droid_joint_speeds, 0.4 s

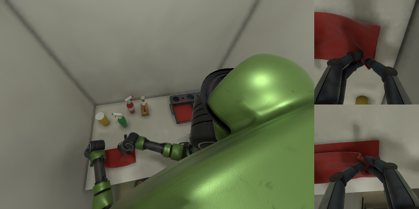R joints -36 -12 97 21 -50 147, 355 21 869, 0 1 -100, -48 -88 0, 0, tips 0 -12 144, 12 3 146, -12 4 146. L joints -14 -4 90 -40 -77 -99, 454 200 869, -1 0 -100, 49 87 0, 0, tips 0 2 145, 12 -15 144, -12 -12 147. Torso joints 789. Base. Head -38 57. Camera 86 -43 1781, 42 -33 -84, -62 -78 0

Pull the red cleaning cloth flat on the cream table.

[0.03, 0.02, -0.05, 0.03, 0.02, -0.05, 1.00, 0.000, 0.000, 0.000, 0.000, 0.000, 0.000, 0.000, 0.000, 0.000, -0.02, 0.05, -0.09, -0.01, 0.02, 0.04, 1.00, 0.000, 0.000, 0.000, 0.000, 0.000, 0.000, 0.000, 0.000, 0.000, 0.000, 0.000, 0.000, 0.000, 0.00, 0.00]
